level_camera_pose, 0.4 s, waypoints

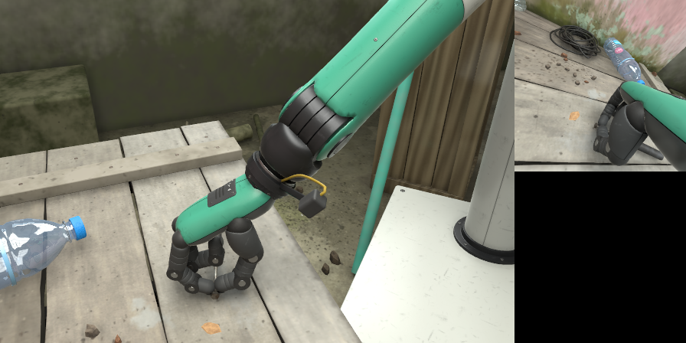R -58 501 499, -1 100 -6, -100 0 1, 0, tips 24 48 133, 28 66 135, 9 56 79. Camera 504, 0 53 85, 100 0 0
R486625375499600494400500501000t500500500i500500500m500500500

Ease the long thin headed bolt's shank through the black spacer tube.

R485625376500600494400500501000t501504498i501495497m500500499
